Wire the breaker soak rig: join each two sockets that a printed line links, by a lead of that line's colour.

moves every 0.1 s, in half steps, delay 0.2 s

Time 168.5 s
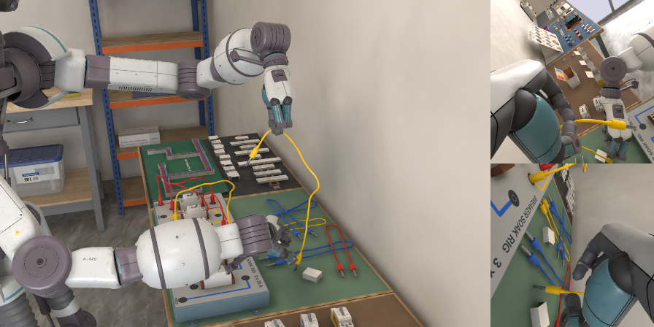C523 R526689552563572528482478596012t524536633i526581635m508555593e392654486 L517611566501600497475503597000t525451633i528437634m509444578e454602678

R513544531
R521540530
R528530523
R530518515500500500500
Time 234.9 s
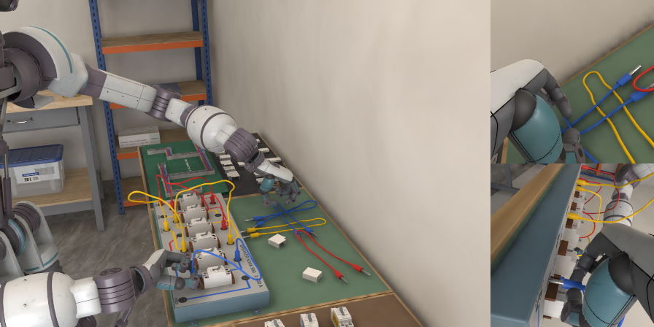C523 R466689531590533528475486596000t525543632i528569634m509556579e316672466 L523698638503600501403504476009t524463633i526421635m509446593e420633719

R500508500499500508500
R500510500497500510500
R500510500495500515500
R500510500495500515500e519474472
R500510500495500515500
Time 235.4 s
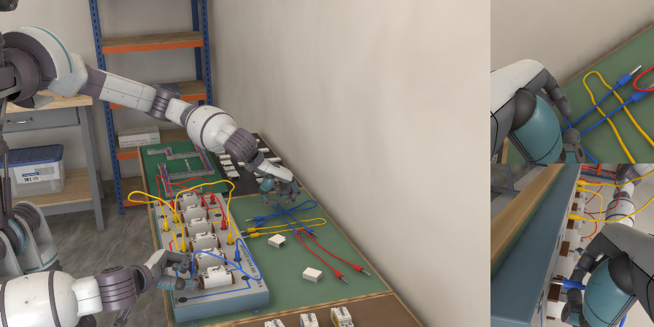C523 R466690532588538528476486596000t524543632i528569634m509556579e319669463 L523698638503600501403504476009t524463633i526421635m509446593e420633719

R500512498497500510500 L502500498
R500520500
R498528500
R498536500
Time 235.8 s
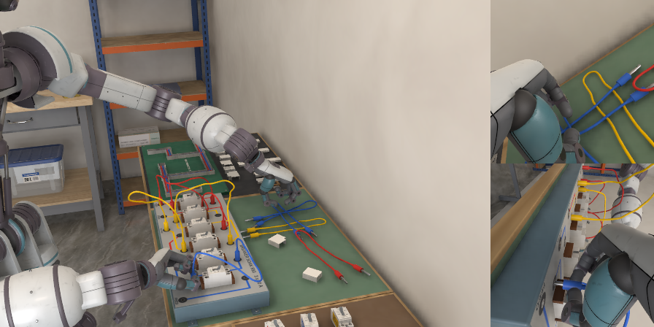C523 R466692532585546526477486596000t524543631i528570635m509556579e321666460 L523698637503600501403504476009t524463633i526421635m509446593e420633718

R500538500t504520491
R500530500
R498522500
hold
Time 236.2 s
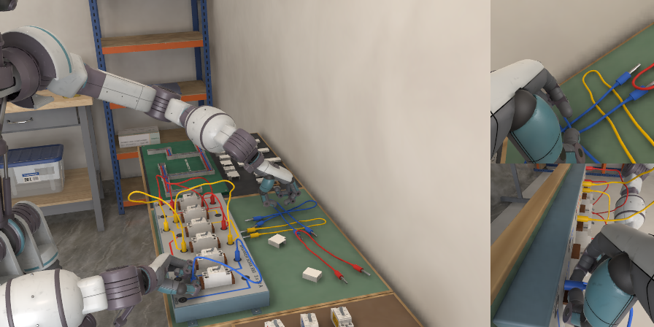C523 R466696531584547527477486596000t522544631i527570635m509556579e321668461 L523699637503600501403503476009t524463633i526421635m509446593e420633718

R500512500
R500504500
R500504502
R500504502
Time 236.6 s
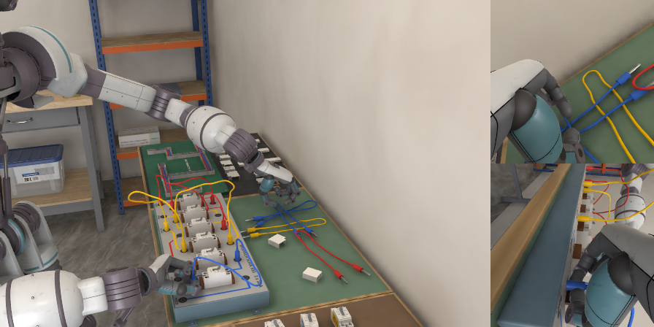C523 R465696531584547526478486596000t521544631i527570635m509556579e321667461 L523699638503600501403503476009t524463633i526421635m509446593e420633718

hold
hold
hold
hold
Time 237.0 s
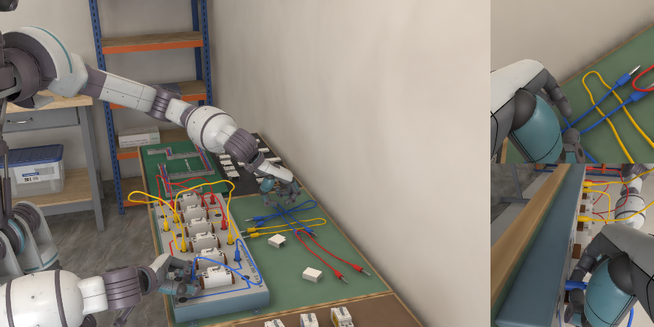C523 R465696531584547526477486596000t521544631i528570635m509556579e321668461 L523698637503600501403504476009t524463633i526421635m509446593e420633718

R498504500t503510496i502489494 L505522489
R498502500t499500500i500499500 L508544479500498500500
R498500500t500499500i500500499 L508554479
R496498498i500501500 L509548485
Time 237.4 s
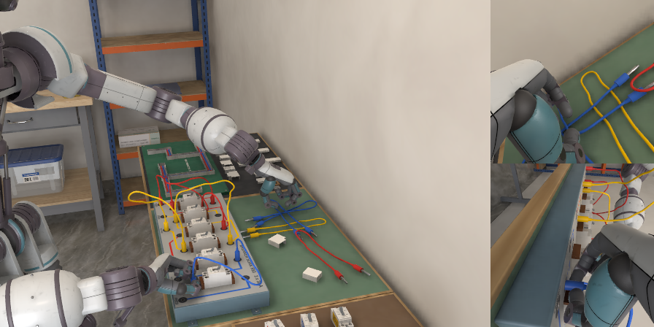C523 R465696531584547526477486596000t521543631i527570635m509556579e321668461 L524703635503600501403503475009t524463633i526421635m509446593e420635716

R494482499t501500499i500500499 L503536492
R490462499t500500499i500500499 L498526498
R477438494t500496500i500504499m500500501 L498512502
R467422489t501492501i499510499m500499506e480454456
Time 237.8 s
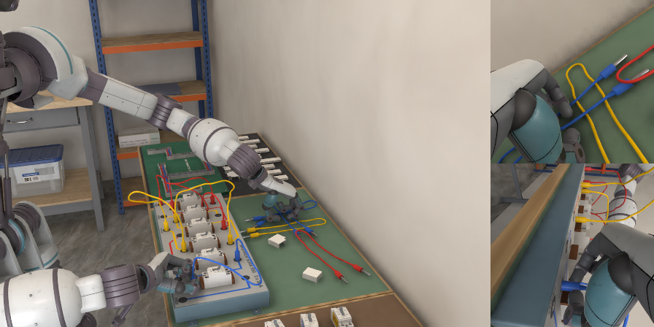C523 R464692531584547526477486596002t521541631i527572635m509556579e320666459 L525711633503600501403504475009t524463633i526421635m509446593e421639712

R469408491500500504500t502494502i499509500m500498509e491442447
R477408494499498506500m500498509
R490442499498498504500t502501501m500500507 L500504500
Rm500500505
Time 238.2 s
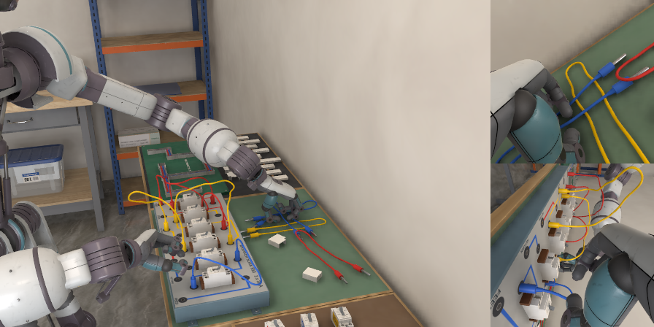C523 R457673530583549526478487597012t523535633i526581635m509554587e318654448 L525711633504600501403504475009t524463633i526421635m509446593e420640712

hold
Rm500500502
R500492498500500502500 Lt500499500i500501500
R500452498497500510500 Lt500496500i500505500
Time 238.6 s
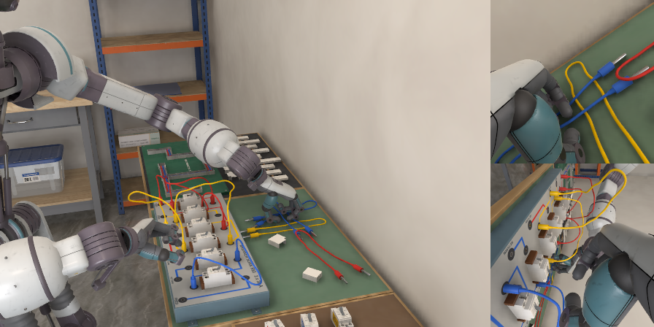C523 R457670530583550526477487596011t524536633i526581635m509554592e318653447 L525711633504600501403504475009t524463633i526421635m509446593e420640712

R504410500494498519500
R512392503490498525500 Lt500496500
R523396508491498529500 Lt500497500i501505500
R548410519491498531500e627494524
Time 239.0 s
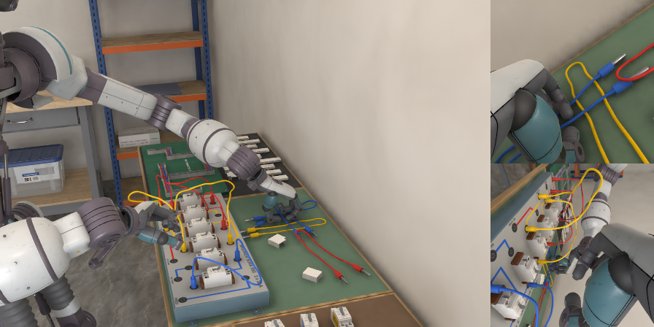C523 R458655530576560525478488597011t524536633i526581635m509554592e328644442 L525711633504600501403504475004t524459633i527425635m509446593e420640712

R573430529491498531500e657530565 Lt500497500i501505500
R592458539491498531500e666518574 Lt500497500i501505500
R603482544489498529500e660488569 Lt500497500i500505500
R605492546491498527500 Lt500496500
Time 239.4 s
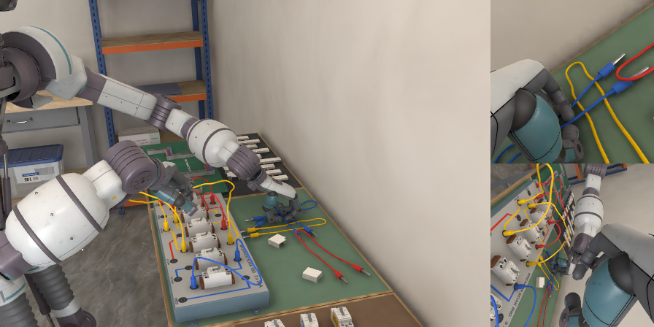C523 R471640535560577521479490597011t524536633i526581635m509554592e359645451 L525711633504600501403504475000t524456633i528430635m509446593e420640712

R601500544492498523500 Lt500496500i500505500
R595510543494500517500 Lt500495500
R584522540495500511500 Lt500495500i500501500
R553540525 Lt501495497i501505497
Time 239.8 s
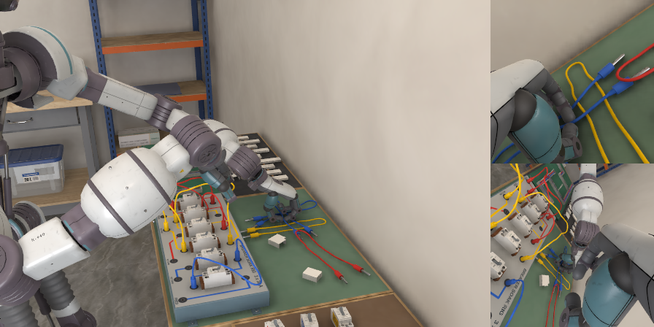C523 R493640544545588517479492597011t524536633i526581635m509554592e387638466 L525711633504600501403504475000t524454634i527433636m509446593e420639712

R523548510 Lt502487492i503513492m500500497
R504534500500502498500 Lt503480487i504520487m500501496
Lt504478486i505522486
Lt503480488m500500496
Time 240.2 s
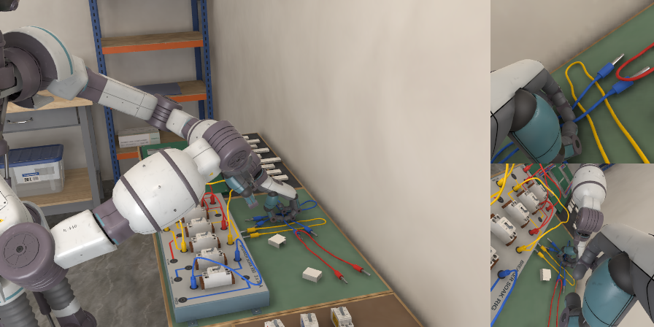C523 R500648547543589516479492598011t524536633i526581635m509554592e392639471 L525711633503600501403504475000t525450632i528435634m509446590e420640712

Li504519487m500500496
Lm500500496
R500502500 Lm500500496
Lm500500496
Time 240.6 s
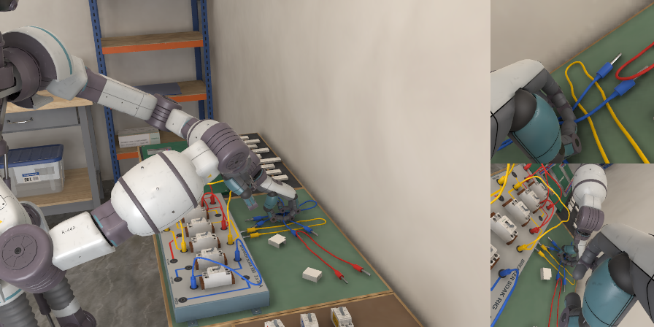C523 R500648547543589516480493598011t524536633i526581635m509554592e392639471 L525711633504600501403504475000t525450632i528436634m509446586e420640712

R500502500 Lm500500496
Lm500500496
Lm500499497
R500502500
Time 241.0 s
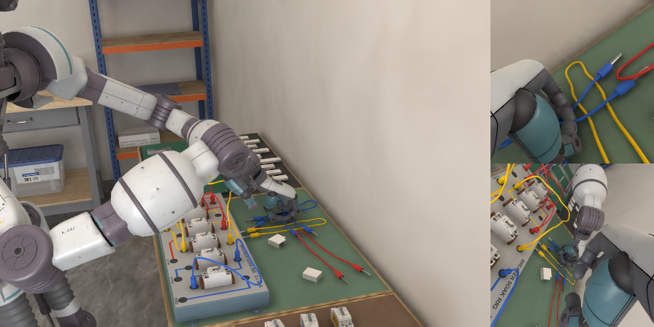C523 R500648547543589516480493598011t524536633i526581635m509554592e392640471 L525711633504600501403504475000t525450632i528436634m509446581e420640712

Lm500498499
L500494500
L500480500
L502462502e507480509
L501444506e508472515
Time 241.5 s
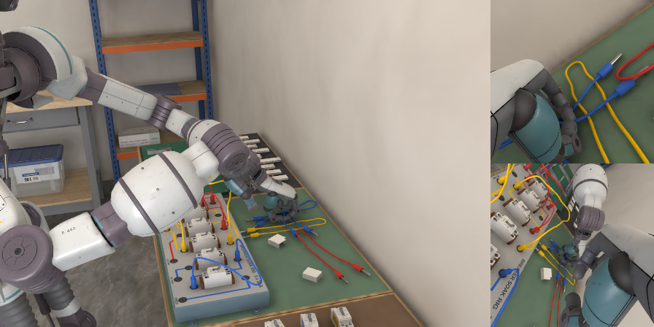C523 R500649547543589516480493598011t524536633i526581635m509554592e392640471 L525710633504600501403504475000t525450632i528436634m509444579e420639712

L497434514e502468524
L495436533
L496434543
L494434543
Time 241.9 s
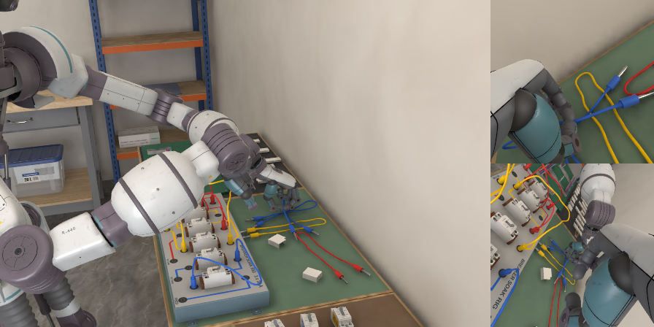C523 R500649547543589516480493598011t524536633i526581635m509554592e392640471 L525698635504600501403504475000t525450632i528436634m509444579e421632718

L492432537498504502500
L489430531500512502500
L491428527500522502500
L491426527500530500500e478444546
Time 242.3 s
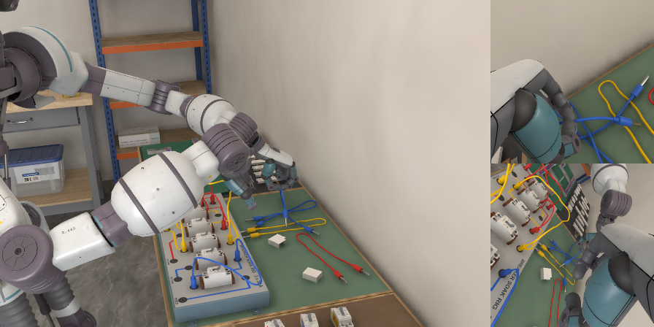C523 R500649547543589516480493598011t524536633i526581635m509554592e392640471 L523683644504600501403504477000t525450632i528436634m509444579e417624726

L490428525498534500500
L490434523498536502500
L492440521498538502500
L494442517498538500500
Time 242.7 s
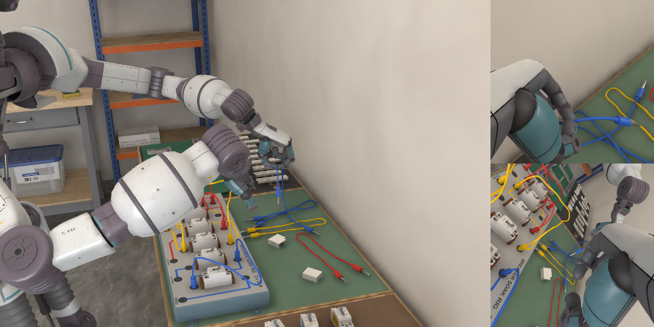C523 R500648547543589516480492598011t524536633i526581635m509554592e392640471 L521667650504600500400504499000t525450632i528436634m509444579e412613736

L495444515498538500500
L495446513498538500500
L495446511498538500500
L495446509498536500500
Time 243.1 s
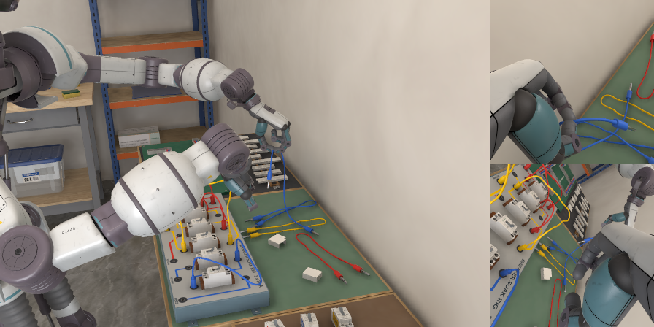C523 R500648547543589516480493598011t524536633i526581635m509554592e392640471 L519655653503600500404503528000t525450632i528436634m509444579e408606741

L495446507498536500500
L494446503498538502500
L494446501498538502500
L496446498500538500500e512484495
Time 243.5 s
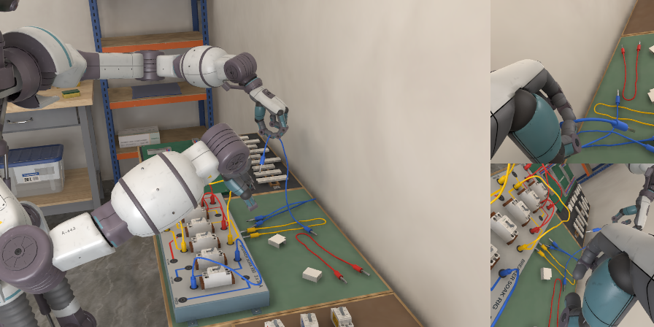C523 R500649547543589516480493598011t524536633i526581635m509554592e392640471 L518643655504600498416504553000t525450632i528436634m509444579e407601743

L496446498500536500500
L494444499498536502500
L492444501498538502500
L494438501500538502500
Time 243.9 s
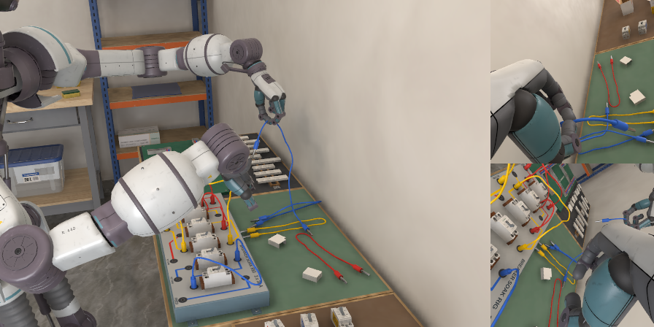C523 R500648547543589516480493598011t524536633i526581635m509554592e392640471 L516631655503600498434504575000t525450632i528436634m509444579e410599742

L494432499500536502500
L494428497500536502500
L492424499500534500500
L492422499500528500500
